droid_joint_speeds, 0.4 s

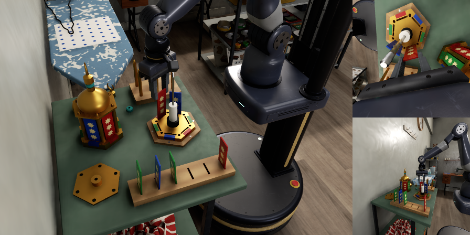R joints -9 29 93 1 59 69, 472 67 124, -1 2 -100, 87 49 0, 37. Torso joints 480. Base. Camera 671 752 683, -25 -68 -68, -94 34 0

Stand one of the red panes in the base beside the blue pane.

[0.00, 0.04, 0.02, 0.00, -0.06, 0.00, 1.00, 0.000, 0.000, 0.000, 0.000]
